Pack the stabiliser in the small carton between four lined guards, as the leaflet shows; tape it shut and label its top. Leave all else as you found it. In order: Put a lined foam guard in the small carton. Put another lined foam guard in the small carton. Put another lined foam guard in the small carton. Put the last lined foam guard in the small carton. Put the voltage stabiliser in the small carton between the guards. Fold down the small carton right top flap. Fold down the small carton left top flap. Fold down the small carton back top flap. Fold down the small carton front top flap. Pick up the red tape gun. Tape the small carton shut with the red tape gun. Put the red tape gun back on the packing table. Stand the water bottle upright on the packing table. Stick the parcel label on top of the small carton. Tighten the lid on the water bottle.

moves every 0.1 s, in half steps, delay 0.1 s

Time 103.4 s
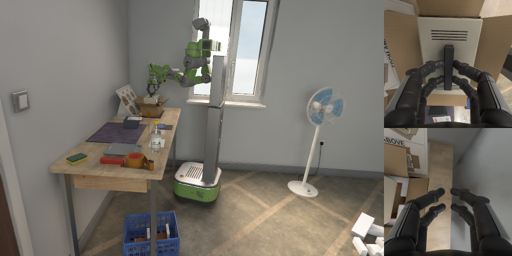C519 R405609873451585521495473596009t518487647i518512647m482513647r482487647e503581830 L404617813500600500600500492012t518514646i518487646m482487647r482514646e462560761

L502512497
L504510498502500501500
L505504496
L502494497
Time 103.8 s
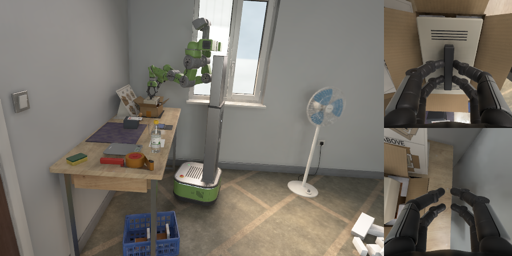C519 R405609873451585521495473596009t518487647i518512647m482513647r482487647e503581830 L404622813499600500600501493012t518515646i518487646m482487647r482514646e463562760

hold
hold
hold
hold
hold
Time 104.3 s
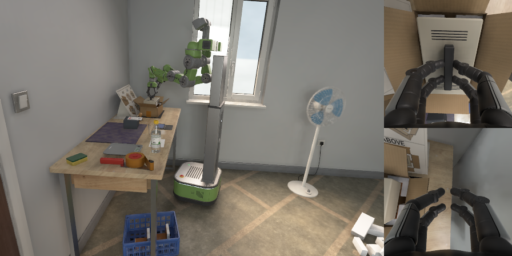C519 R405609873451585521495473596009t518487647i518512647m482513647r482487647e503581830 L404622813499600501600501493012t518515646i518487646m482487647r482514646e463562760

L503486495
hold
hold
hold
L504492498499502502500
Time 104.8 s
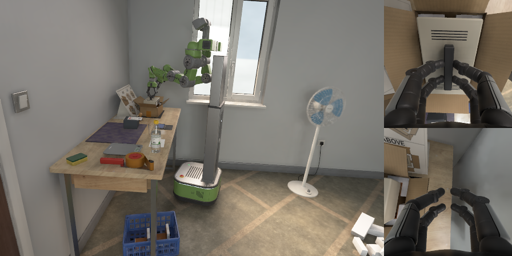C519 R405609873451585521495473596009t518487647i518512647m482513647r482487647e503581830 L404622813499600501600501493012t518514646i518487646m482487647r482514646e463562760

Re496498502 L504494498498502503500e498512506
L506500499498502503500
L504504498
L504508498
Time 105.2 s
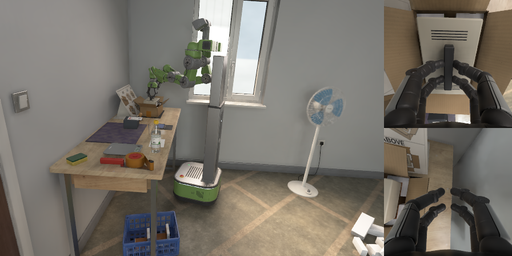C519 R405609873451585521495473596009t518487647i518512647m482513647r482487647e503581830 L404624813497600499600503491012t518515646i518487646m482487647r482514646e463565761

L502506497
L502498497
hold
L504488498
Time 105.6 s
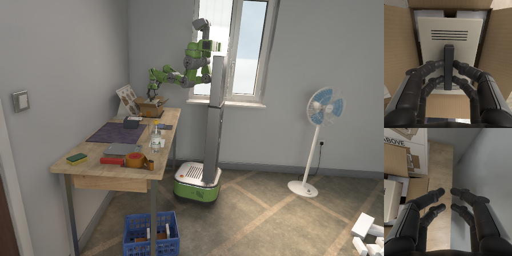C519 R405609873451585521495473596009t518487647i518512647m482513647r482487647e503581830 L404627813497600499600503491012t518514646i518487646m482487647r482514646e463566761

hold
L504492498
L504508498
L502526497
L502538497
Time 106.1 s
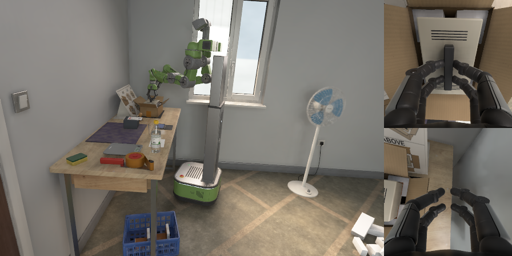C519 R405609873451585521495473596009t518487647i518512647m482513647r482487647e503581830 L405629813497600499600503491012t518514646i518487646m482487647r482515646e463567761

L502538497
L508536498
L514528497
L525514494
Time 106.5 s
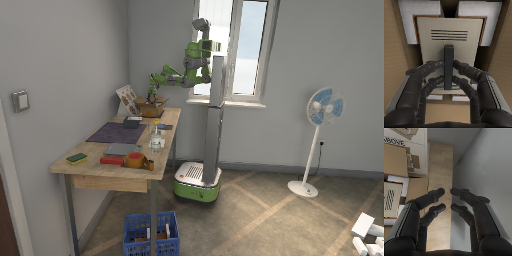C519 R404609873451585521495473596009t518487647i518512647m482513647r482487647e503581830 L405641813497600499600503491012t518514646i518487646m482487647r482514646e464573760

L536500495
L543492496
L541492495
L532494494
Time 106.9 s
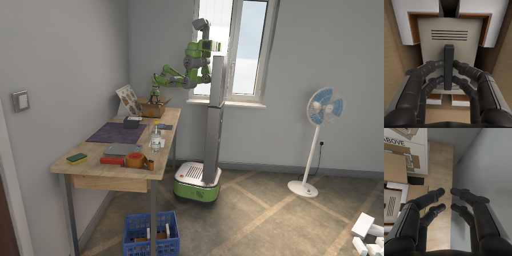C519 R405609873451585521495473596009t518487647i518512647m482513647r482487647e503581830 L412642812497600499600503491012t518514646i518487646m482487647r482514646e468575758

L522500495
L511506498
L504508498
L501502498
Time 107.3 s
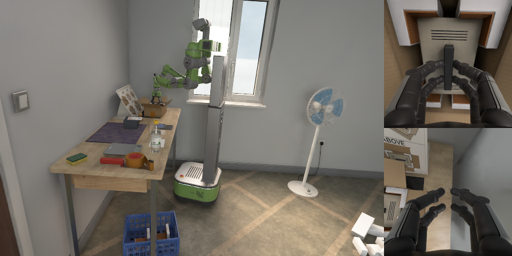C519 R405609873451585521495473596009t518487647i518512647m482513647r482487647e503581830 L415645812497600499600503491012t518514646i518487646m482487647r482514646e471577757

hold
hold
hold
L502506497t500482492i500526487m500528486r500474487
Lt500494498i500509497m500510497r500490497
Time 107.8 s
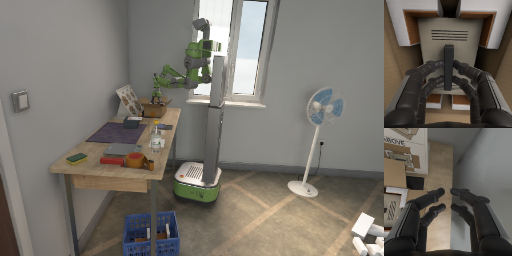C519 R405609873451585521495473596009t518487647i518512647m482513647r482487647e503581830 L415645812497600499600503491012t518514646i518487646m482487647r482514646e471576757

L502504497t500501500i500499500m500499500r500501500
L502504497t500501500i500499500m500499500
L502504497t500501500i500499500m500499500r500501500
L502498497t500502500i500498500m500498500r500501500
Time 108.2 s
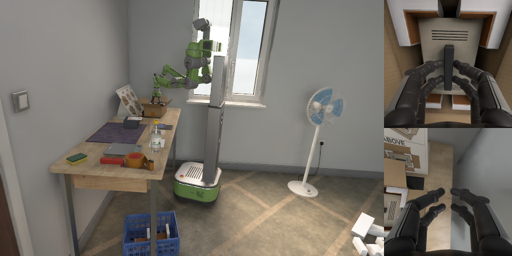C519 R405609873451585521495473596009t518487647i518512647m482513647r482487647e503581830 L415645812497600499600503491016t518517646i518485647m482485647r482517646e471577757

Re499498502 L504480498t500505500i500493500m500493500r500505500e500500500
L504460498t500513500i500488500m500487500r500512500
L503446495502500501500t500516500i500484500m500483499r500516500
L506438494504500505500t500518500i500482500m500482499r500518500
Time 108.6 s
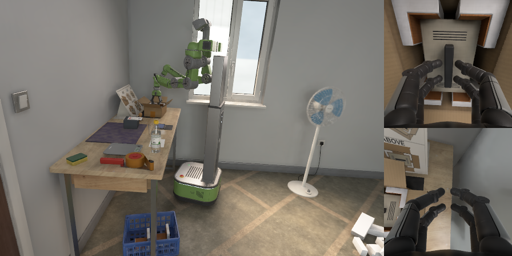C519 R405609873451585521495473596009t518487647i518512647m482513647r482487647e503580830 L415641812497600499600503491028t518523646i518479647m482479647r482521647e471576757

L508424491513500513500t500517500i500481500m500482499r500518500
L512414489522500521500t500517500i500481500m500481500r500518500
L514412485524500525500t500518500i500481500m500481500r500519500
R502496497500500500500 L514418485523500524500t500515500i500481500m500481500r500519500
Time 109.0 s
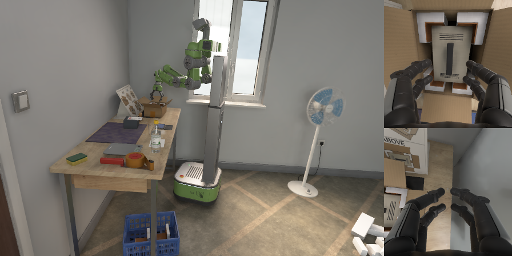C519 R405609873451585521495473596009t518487647i518512647m482513647r482487647e503580830 L416626811488599509599513492072t518545647i518457647m482457647r482543647e477574750

R502498497 L511434490519500519500t500518500i500481500m500482500r500519500
L507454493513500513500t500519499i500482499m500482499r500518499
L502476497t500512500i500486499m500486499r500513499
L501492498502500501500t501505500
